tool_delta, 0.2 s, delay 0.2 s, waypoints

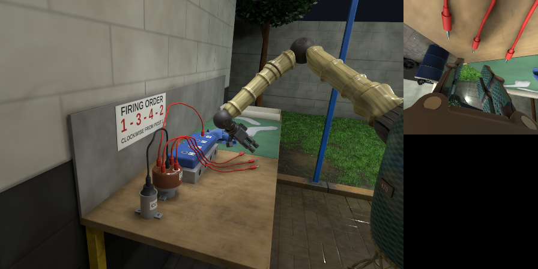R 269 421 1173, 69 63 35, -41 -4 91, 40. Camera 520, 2 31 95, 100 -5 0

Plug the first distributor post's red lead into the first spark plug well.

R517500523497495492500
